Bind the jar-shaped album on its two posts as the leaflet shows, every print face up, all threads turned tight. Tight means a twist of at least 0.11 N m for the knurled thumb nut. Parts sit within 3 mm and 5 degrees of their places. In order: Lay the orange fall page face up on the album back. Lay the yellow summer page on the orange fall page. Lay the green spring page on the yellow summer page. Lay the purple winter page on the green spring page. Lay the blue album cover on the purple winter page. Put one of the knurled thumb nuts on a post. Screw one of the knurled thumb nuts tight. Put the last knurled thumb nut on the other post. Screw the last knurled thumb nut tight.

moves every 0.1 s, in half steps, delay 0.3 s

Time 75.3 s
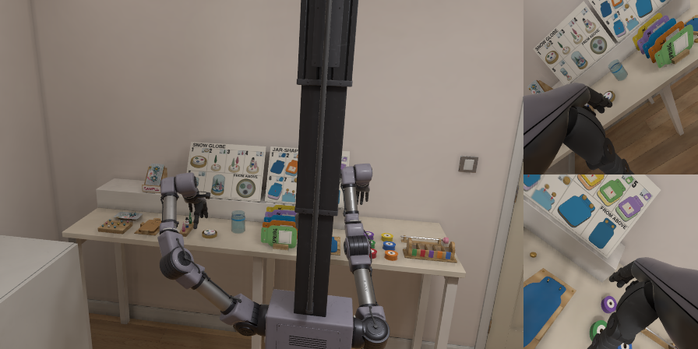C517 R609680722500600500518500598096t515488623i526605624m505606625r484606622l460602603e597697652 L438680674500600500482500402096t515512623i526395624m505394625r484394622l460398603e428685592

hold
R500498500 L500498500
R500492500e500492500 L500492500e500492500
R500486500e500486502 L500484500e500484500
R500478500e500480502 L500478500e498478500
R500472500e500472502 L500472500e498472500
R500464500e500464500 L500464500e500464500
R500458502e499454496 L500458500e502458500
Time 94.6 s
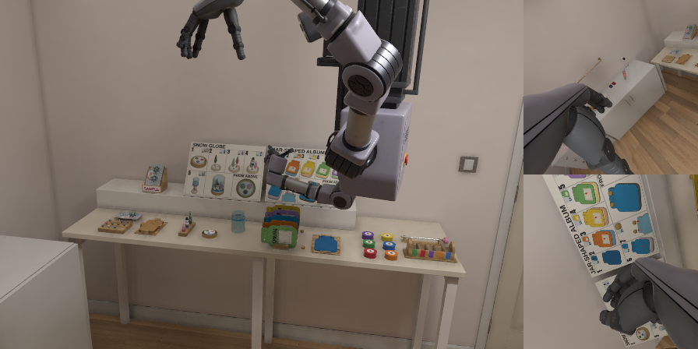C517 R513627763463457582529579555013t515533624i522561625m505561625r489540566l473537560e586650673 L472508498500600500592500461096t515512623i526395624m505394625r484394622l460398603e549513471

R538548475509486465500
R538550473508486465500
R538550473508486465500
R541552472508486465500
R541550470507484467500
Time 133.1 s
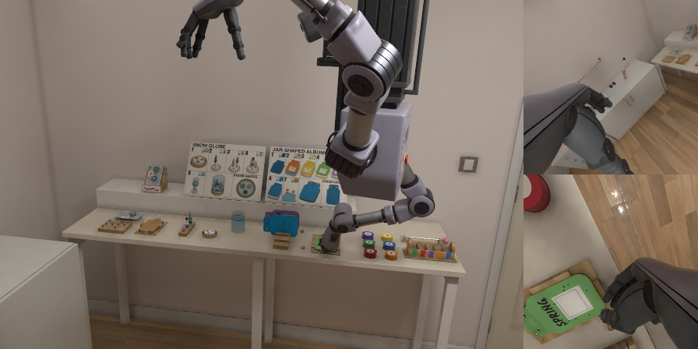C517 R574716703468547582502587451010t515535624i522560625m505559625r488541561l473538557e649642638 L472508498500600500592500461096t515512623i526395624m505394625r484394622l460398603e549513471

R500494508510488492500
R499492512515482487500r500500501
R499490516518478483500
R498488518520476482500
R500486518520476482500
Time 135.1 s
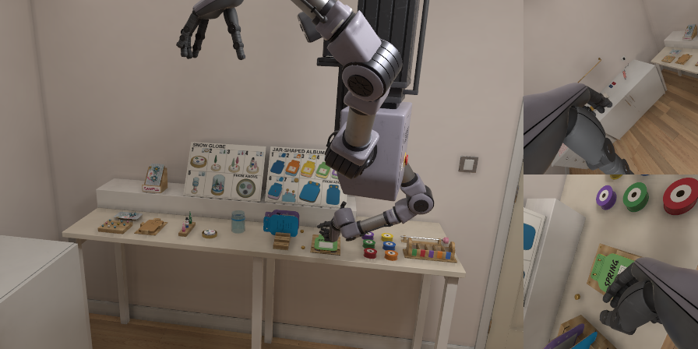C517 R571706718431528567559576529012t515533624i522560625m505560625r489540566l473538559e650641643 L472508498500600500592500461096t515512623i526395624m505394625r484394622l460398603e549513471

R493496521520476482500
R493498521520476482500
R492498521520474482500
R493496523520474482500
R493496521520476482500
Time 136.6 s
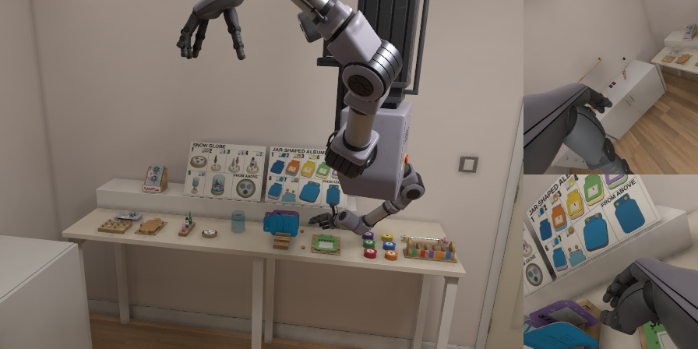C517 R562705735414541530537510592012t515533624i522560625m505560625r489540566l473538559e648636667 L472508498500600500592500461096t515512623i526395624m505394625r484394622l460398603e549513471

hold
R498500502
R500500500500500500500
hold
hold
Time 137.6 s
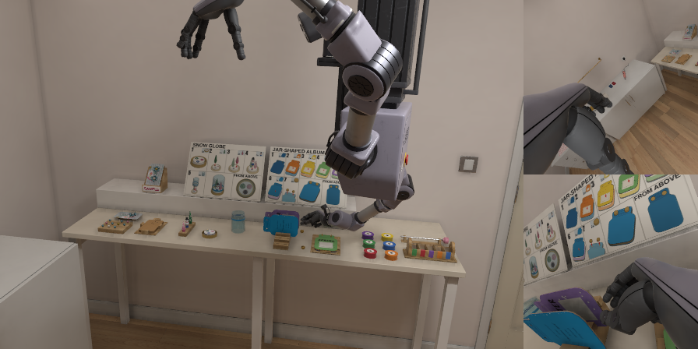C517 R552707740415547523524497597012t515533624i522560625m505560625r489540566l473538559e641639672 L472508498500600500592500461096t515512623i526395624m505394625r484394622l460398603e549513471

Rt501511497i500494498m500495498r500500498l500500499
R502500502t500502500i500497500m500497500r500499500l500500501
Rt500501501i500498501m500497501r500499500
Rt500499502i500498501m500497501r500500501l500500501
Rt500502501i500495500m500495500
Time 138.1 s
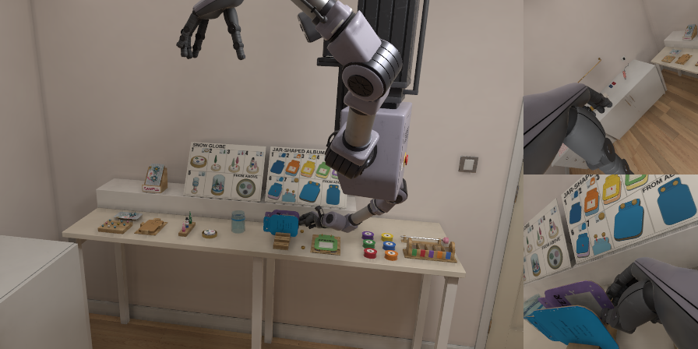C517 R546709741415547523524497597002t515539623i521556624m505557624r489540565l473538559e635642671 L472508498500600500592500461096t515512623i526395624m505394625r484394622l460398603e549513471

Rt500504500m500495500
Rt500504499i500498499m500498499
R502498500t502517494i499493497m500493496r500500498l500500498
R513482497t504529486i499487494m500488492r500500497
R528466494500502502500t505533482i499483492m500484490l500500497
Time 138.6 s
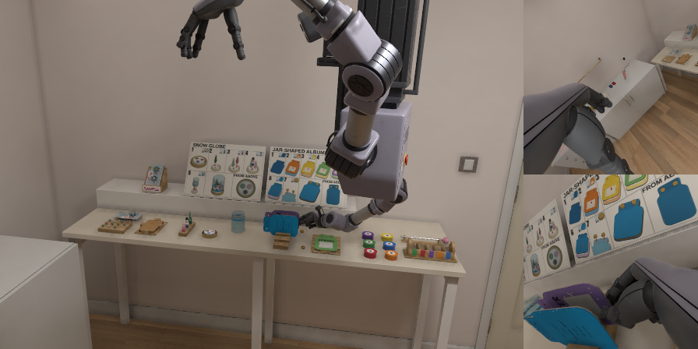C517 R547709741415547523524497597000t515538625i521553626m505553626r489540566l473538560e635642672 L472508498500600500592500461096t515512623i526395624m505394625r484394622l460398603e549513471

R537470488492510510500r500500497
R539482480486520519500i498482491m500483490r500500497l500500498
R540490478483524523500m500484491l500500498
R540492478483524523500r500500497l500500498
R537494481483524523500
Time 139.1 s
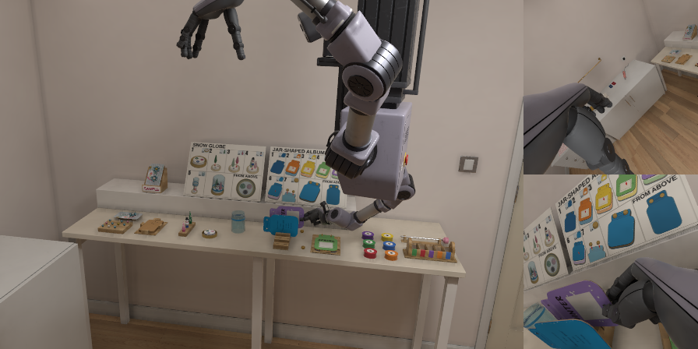C517 R553703739414544525529502596000t515542624i521553625m505552625r489540562l473538557e642638671 L472508498500600500592500461096t515512623i526395624m505394625r484394622l460398603e549513471

R535496481481524523500r500501497l500501498
R531498478481524523500
R525498479483524523500
R517502479483524523500r500501498l500501498
R510506480481524523500
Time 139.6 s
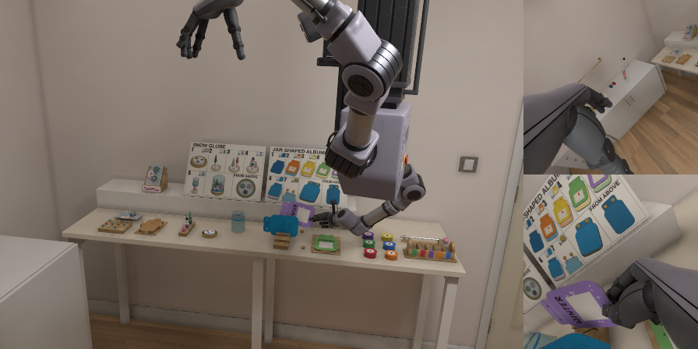C517 R563701734413531539547526585000t515542624i521553625m505552625r488541558l473538554e649636664 L472508498500600500592500461096t515512623i526395624m505394625r484394622l460398603e549513471

R508508479481524523500
R508508479483524523500
R507508479483524523500
R504508480481524523500
R504508480481524523500
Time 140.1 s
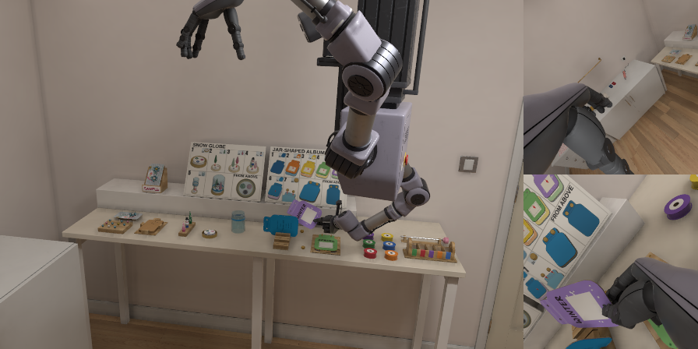C517 R567702729418521553556550566000t515542624i521553625m505552625r488542556l472540552e650638656 L472508498500600500592500461096t515512623i526395624m505394625r484394622l460398603e549513471

R506508481481524521500
R507508479481524523500
R507510479483524523500
R506512481483524521500
R506512481481524521500
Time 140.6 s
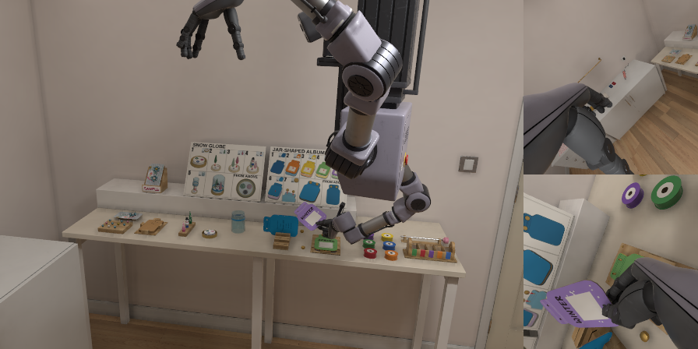C517 R569704724428516568556572542000t515542624i521553625m505552625r488542556l472540552e649641648 L472508498500600500592500461096t515512623i526395624m505394625r484394622l460398603e549513471

R506512481481522523500
R506512481481522523500
R504514480481524523500
R504514480483524521500
R506516481483524521500
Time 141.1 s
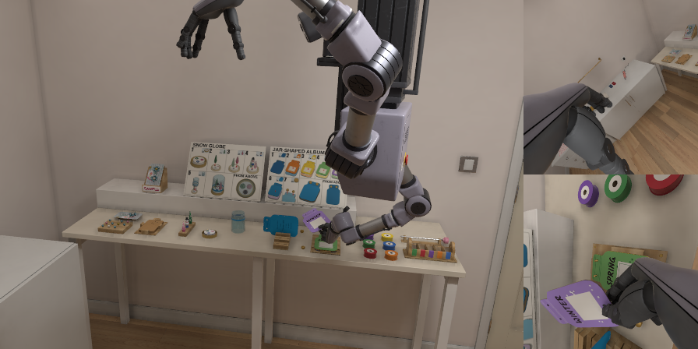C517 R572707719441515580545588517000t515542624i521553625m505552625r488542556l472540552e647643641 L472508498500600500592500461096t515512623i526395624m505394625r484394622l460398603e549513471

R506518481481524523500
R504518482481524523500
R504516482481522523500
R506516483481522521500
R508516483484522519500
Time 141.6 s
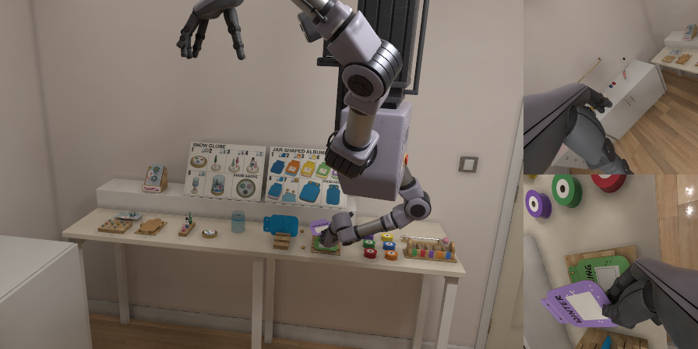C517 R574711714457519588527596493000t515542624i521553625m505552625r488542556l472540552e646644636 L472508498500600500592500461096t515512623i526395624m505394625r484394622l460398603e549513471

R503512488488516516500
R502506492492510510500
R503504497
R502502498498502502500
hold
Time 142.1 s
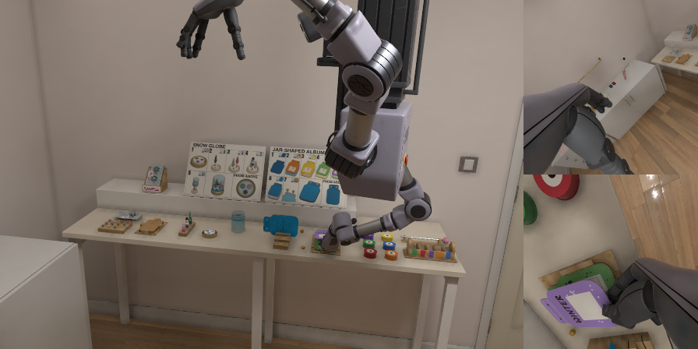C517 R575715710470525592507597476000t515542624i521553625m505552625r488542556l472540552e645644634 L472508498500600500592500461096t515512623i526395624m505394625r484394622l460398603e549513471

hold
Rt506531484i498481491r500501500l500501499
hold
hold
R498508500502502498500
R498514500504506499500
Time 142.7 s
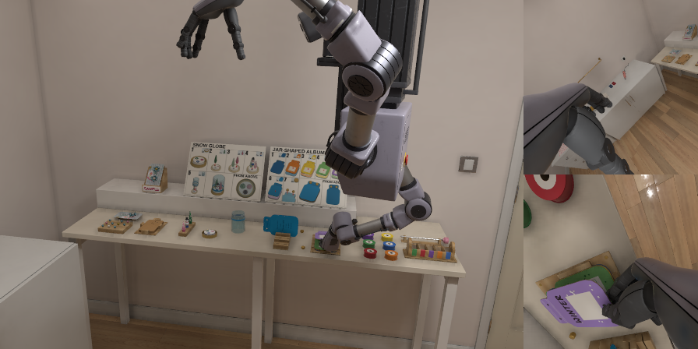C517 R576716710471527592505596474000t515542624i521553625m505552625r488542556l472540551e646644634 L472508498500600500592500461096t515512623i526395624m505394625r484394622l460398603e549513471

R496514499
R500510500
R502508500
R500508500
R498508500
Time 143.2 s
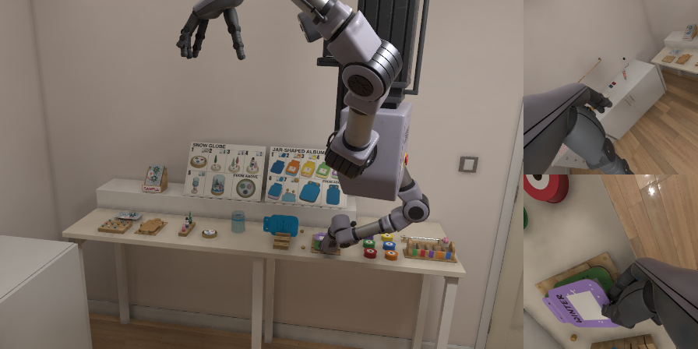C517 R575718710474525593505597476000t515542624i521553625m505552625r488543556l472541551e643646633 L472508498500600500592500461096t515512623i526395624m505394625r484394622l460398603e549513471

R500508500
hold
hold
hold
hold
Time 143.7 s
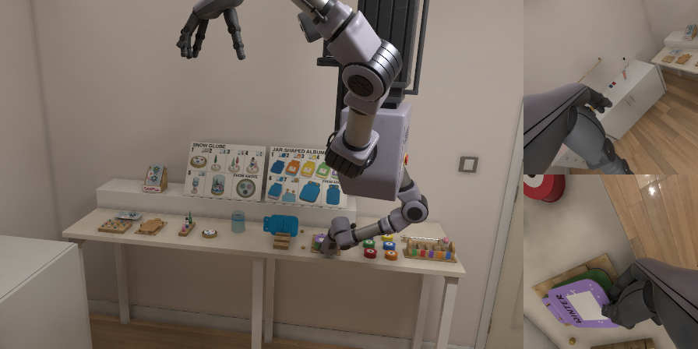C517 R576720710474525593505597476000t515542624i521553625m505552625r488543556l472541551e642646633 L472508498500600500592500461096t515512623i526395624m505394625r484394622l460398603e549513471

R500498502494500501500t502518493i499489496m500492496
R499496504489500502500t500502500i500499500m500499500
R501494506487500503500t500499500i500501500m500501500
R501492504485500503500t500501500i500499500m500499500
R503492507483500503500i500500499m500499499
R501496506481500502500t500501499m500499499
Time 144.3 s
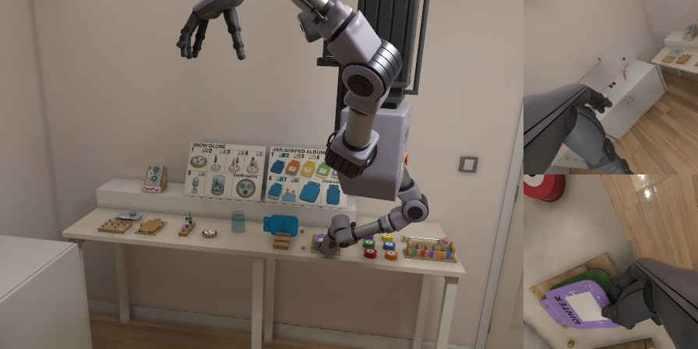C517 R575720710473529592504596471000t515540625i521553626m505552625r488543556l472541551e643646635 L472508498500600500592500461096t515512623i526395624m505394625r484394622l460398603e549513471

R501500504479500504500t501498499i500504499m500503499
R499502504474500505500t501494499i501508500m500508499r500499503l500499502
R501504504472500504500t501493499m500508499r500498506l501498505
R500504502472500504500t500495500i500504500m500505500r500497507l501497506
R499506496477500503500t499499501m500501501r500499506l500498506
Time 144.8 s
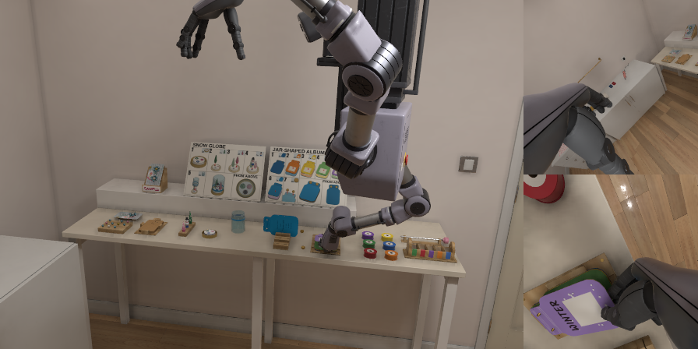C517 R576719711472544585501589455002t515538624i521556625m505555625r488543556l472541551e647643642 L472508498500600500592500461096t515512623i526395624m505394625r484394622l460398603e549513471

R498506489483500503500i500499500m500499501r500500504
R496504479r500500503
R496500469500500500500l500500501
R495488468513500499500l500500501
R495476476521500496500
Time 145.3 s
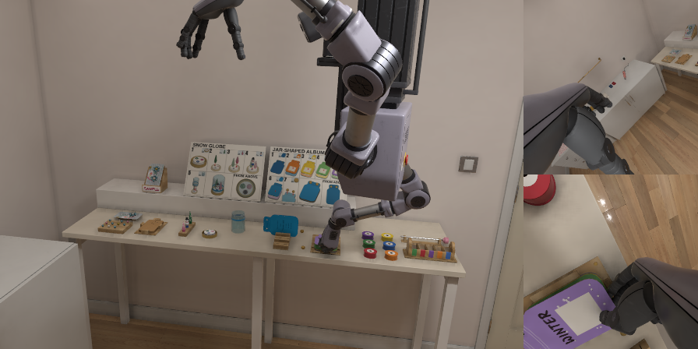C517 R575721709470559575499579438013t515533624i522561625m505561625r489540565l473537558e650640652 L472508498500600500592500461096t515512623i526395624m505394625r484394622l460398603e549513471

R496476483521500496500
R497480487519500496500
hold
hold
hold
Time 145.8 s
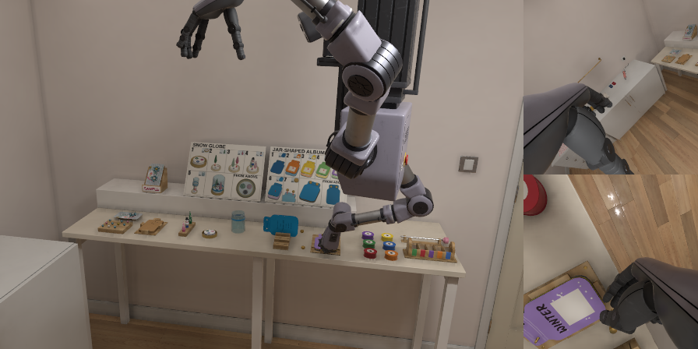C517 R574717703471549582501586449012t515533625i522560625m505560625r489540566l473537559e649642639 L472508498500600500592500461096t515512623i526395624m505394625r484394622l460398603e549513471

hold
R500498502505494497500
R499494506510488492500
R500492510513484486500
R499490512518478483500
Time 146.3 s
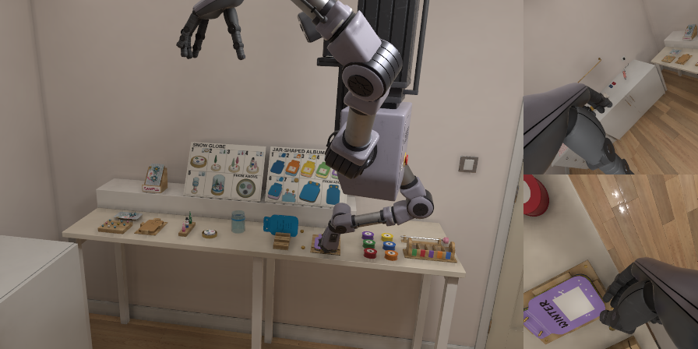C517 R574716703471547584502588452012t515533625i522560625m505560625r489540566l473537559e648643636 L472508498500600500592500461096t515512623i526395624m505394625r484394622l460398603e549513471

R499490514520476482500
R497490512520476482500
R497488514520474482500
R499490514520474482500
R499490514518476481500
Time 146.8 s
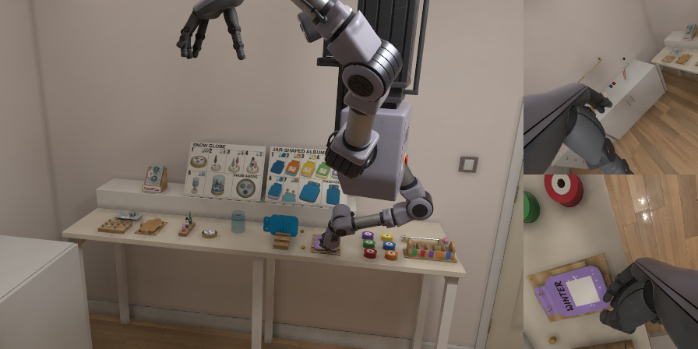C517 R573713706462539584522592467012t515533625i522560625m505560625r489540566l473537559e647643634 L472508498500600500592500461096t515512623i526395624m505394625r484394622l460398603e549513471

R497490514518476481500
R499490514520476482500
R499490514520474482500
R497490516520474482500
R497492516520476484500
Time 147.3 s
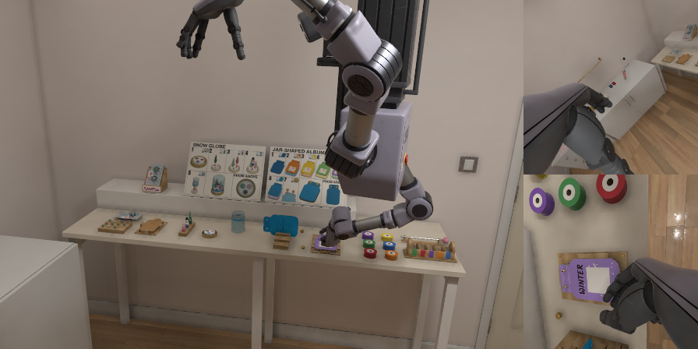C517 R572710709448532579543590492012t515533625i522560625m505560625r489540566l473537559e647644634 L472508498500600500592500461096t515512623i526395624m505394625r484394622l460398603e549513471

R495494515520476484500
R495496515518476481500
R494496517518476481500
R494496517520476482500
R495496515520474482500
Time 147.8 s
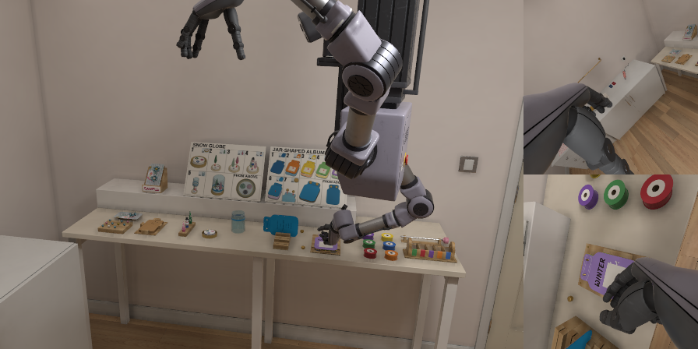C517 R571708713435527571556581520012t515533625i522560625m505560625r489540566l473537559e648643636 L472508498500600500592500461096t515512623i526395624m505394625r484394622l460398603e549513471

R493498515520474482500
R494498517520476482500
R492498517518476483500
R492498519518474483500
R492498519520474482500
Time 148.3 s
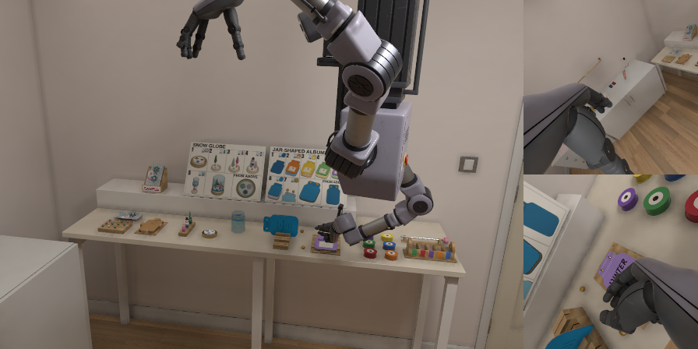C517 R569707717425528560561564547012t515533625i522560625m505560625r489540566l473537559e649642642 L472508498500600500592500461096t515512623i526395624m505394625r484394622l460398603e549513471

R492498517520476482500
R491500514518476481500
R492498517518476481500
R492498519520474482500
R490498518520474482500
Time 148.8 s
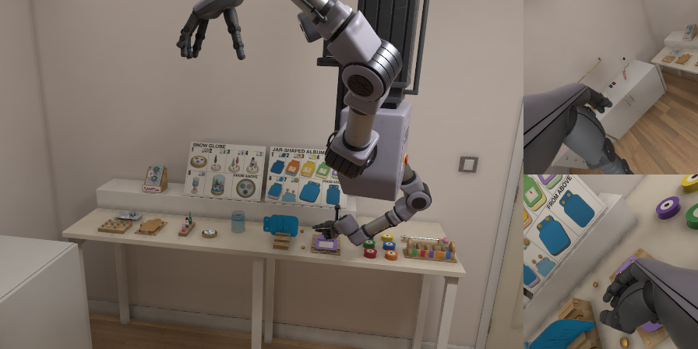C517 R566707721417531546556543571012t515533625i522560625m505560625r489540566l473537559e650640649 L472508498500600500592500461096t515512623i526395624m505394625r484394622l460398603e549513471

R486500517518474481500
R475502519518474481500
R467504522518476481500
R459508522518476483500
R459510520517478485500
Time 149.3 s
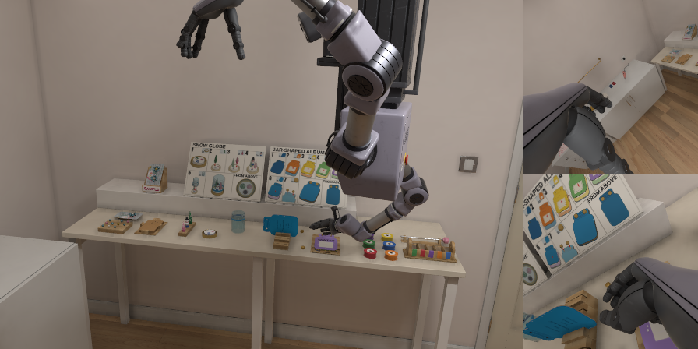C517 R563707725414539532542519589012t515533625i522560625m505560625r489540566l473537559e650638658 L472508498500600500592500461096t515512623i526395624m505394625r484394622l460398603e549513471

R466508517513484486500
R477504511508488491500
R489502506
R498500502500498498500
hold
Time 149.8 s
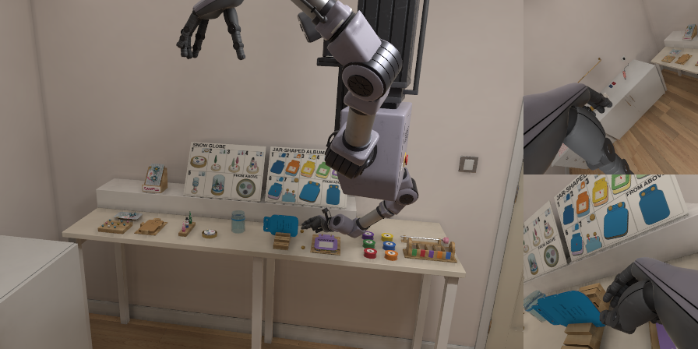C517 R553709730415547523526501597012t515533625i522560625m505560625r489540566l473537559e643640665 L472508498500600500592500461096t515512623i526395624m505394625r484394622l460398603e549513471

hold
R483506504
R468512507
R462512506
R472510504t500502500i500499500m500498500
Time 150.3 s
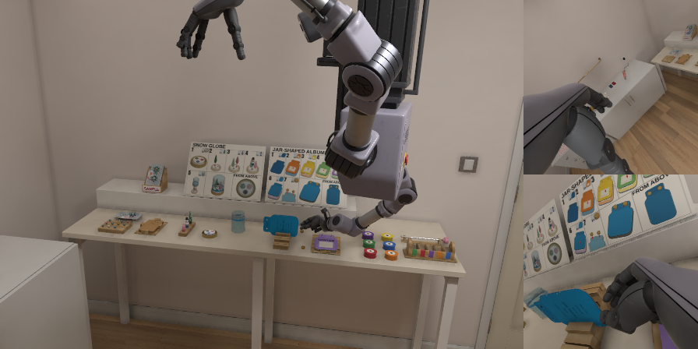C517 R552709731415548521524500597012t515533625i522560625m505560625r489540566l473537559e642640666 L472508498500600500592500461096t515512623i526395624m505394625r484394622l460398603e549513471

R483506504t500503499m500499500
Rt501512497i500495499m500495498r500500498l500500499
R502500502t500503500i500498500m500498500r500500501l500500501
Rt500502501i500496501m500496501r500500501l500500501
Rt500495501i500497501m500497501r500500501
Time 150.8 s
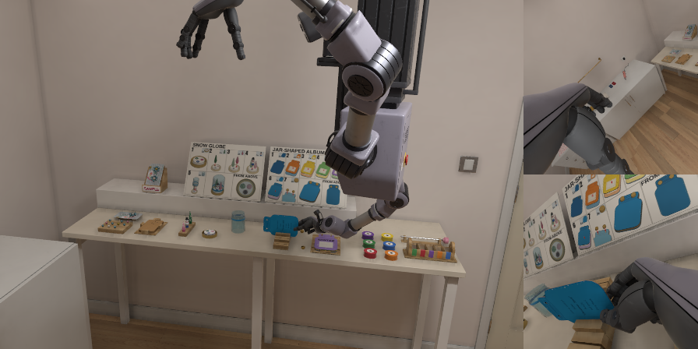C517 R544712732415547521524500597009t515536624i522560625m505559625r489540566l473537559e635645666 L472508498500600500592500461096t515512623i526395624m505394625r484394622l460398603e549513471

Ri500495500m500495500
Rt501505499i500496499m500497499l500500499
Rt502520493i499491496m500493496r500500498l500500498
R502498500500500502500t504531486i499487493m500488492r500500497l500500497
R513482497t504532483i499484491m500485490r500500497
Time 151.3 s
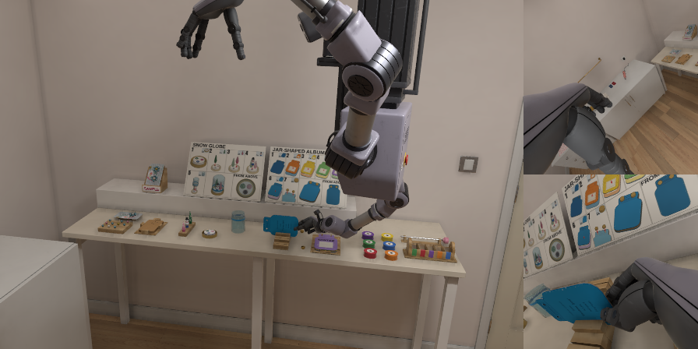C517 R545712732415548521524500597002t515536624i521554626m505553625r489540566l473537560e635645666 L472508498500600500592500461096t515512623i526395624m505394625r484394622l460398603e549513471

R526466491497502503500t504531484i499483492m500485491r500500497l500500497
R537466479492510510500r500500497
R541474470486518517500r500500497l500500498
R538486467483524521500r500500497l500500498
R530492474483524523500
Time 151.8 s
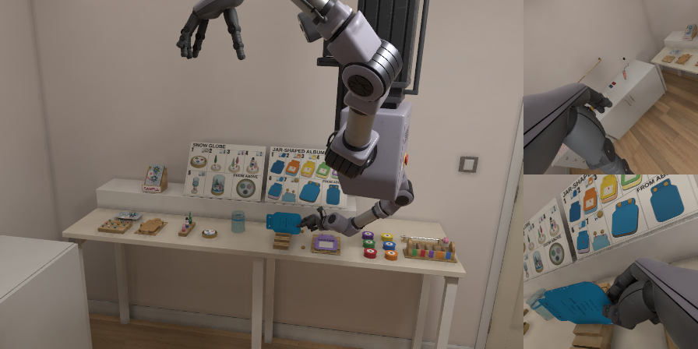C517 R548707731414546522526502597000t514542623i521553625m505553624r489540562l473537556e639642666 L472508498500600500592500461096t515512623i526395624m505394625r484394622l460398603e549513471

R523496476483524523500t505530484r500501497l500501498
R518500481483524523500
R514504484481526523500
R513506486481526523500r500501499l500501498
R513508486481524523500
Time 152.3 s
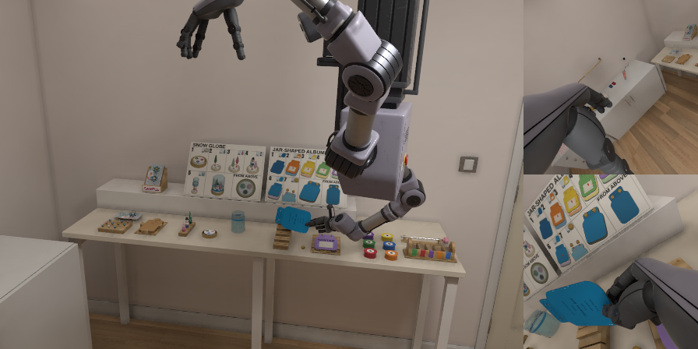C517 R557704724412534534543523587000t515542623i521553625m505553624r488541558l473538553e647640658 L472508498500600500592500461096t515512623i526395624m505394625r484394622l460398603e549513471

R513506488483524521500
R513504488483524521500r500501499l500501499
R511506486481524521500
R511504488481524523500
R511504488483524523500
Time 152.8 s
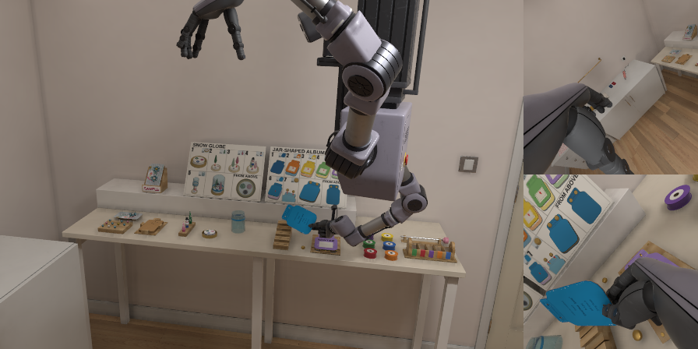C517 R561705721416523550554548569000t515542623i521553625m505553624r488542556l472539551e647643649 L472508498500600500592500461096t515512623i526395624m505394625r484394622l460398603e549513471

R513506486483524521500
R513508486481524521500
R511508488481524521500
R511508488483524521500
R511508488483524523500
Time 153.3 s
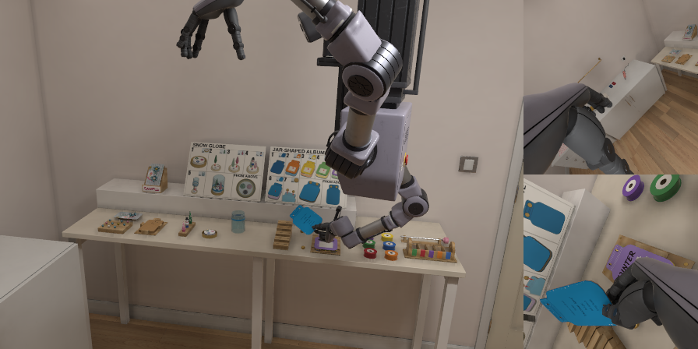C517 R565706718425516564555569547000t515542623i521553625m505553624r488543556l472540551e646644643 L472508498500600500592500461096t515512623i526395624m505394625r484394622l460398603e549513471

R511508488481524523500
R511510488481524523500
R511512488481524521500
R511512488481524521500
R511512488481524523500
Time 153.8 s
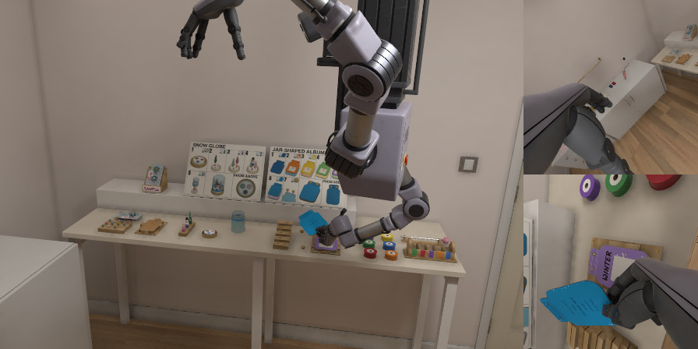C517 R568708716438514577547586522000t515542623i521553625m505553624r488543556l472540551e645645638 L472508498500600500592500461096t515512623i526395624m505394625r484394622l460398603e549513471

R513514488481524521500
R511514488483524521500
R508512490483524523500t506530485i499482491m500486492
R510512490481524523500
R512512490482522519500
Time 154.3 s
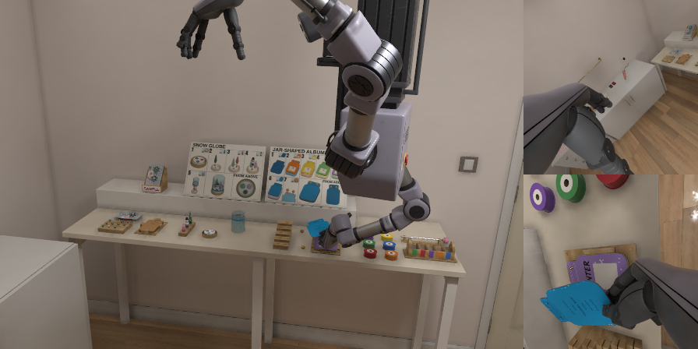C517 R572712713453518586531595497000t515542623i521553625m505553624r488543556l472540551e644645635 L472508498500600500592500461096t515512623i526395624m505394625r484394622l460398603e549513471

R510512490484522517500
R508510493486518516500
R505506497492510510500
R502502498
R500500498498502502500
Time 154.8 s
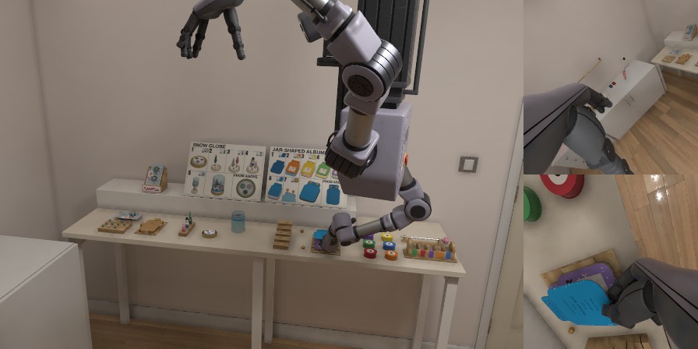C517 R575715710469525592510597477000t515542624i521553625m505552624r488543556l472540551e645645634 L472508498500600500592500461096t515512623i526395624m505394625r484394622l460398603e549513471

hold
R500500500500500500500
hold
hold
R500504500504500501500
R500508500506502499500
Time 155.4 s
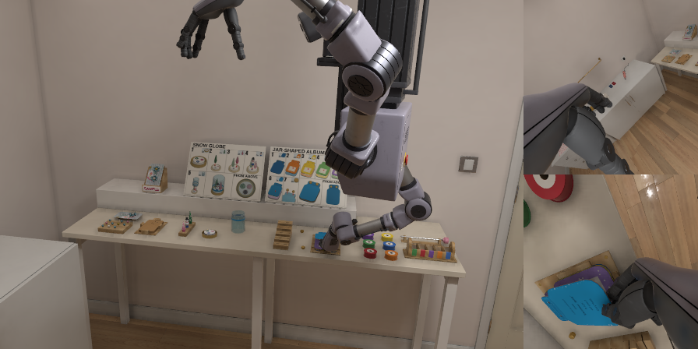C517 R576716710471527592505596474000t515542624i521553625m505552624r488543556l472540551e646644634 L472508498500600500592500461096t515512623i526395624m505394625r484394622l460398603e549513471

R498510500506502499500
R498508500506502501500
R500508500504500501500
R500508500
R500508500
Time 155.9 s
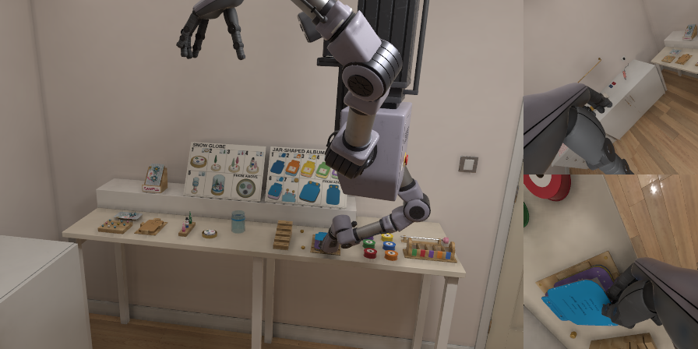C517 R575717710472523593505597478000t515542624i521553625m505552624r488543556l472540551e644645633 L472508498500600500592500461096t515512623i526395624m505394625r484394622l460398603e549513471

R500508500
R500506500
R500504500
hold
hold
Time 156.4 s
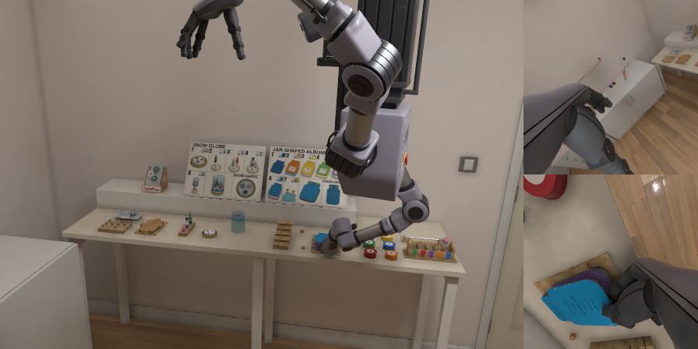C517 R575720710472522593505598479000t515542624i521553625m505552624r488543556l472540551e643646633 L472508498500600500592500461096t515512623i526395624m505394625r484394622l460398603e549513471

hold
R502498502496500501500t502516494i499490496m500493497
R501496504489500502500t499500500i500499500m500499500
R501494504487500503500t500499500i500501500m500501500
R499494504485500503500t500501500i500499500m500499500
R499494504485500503500i500500499m500499499
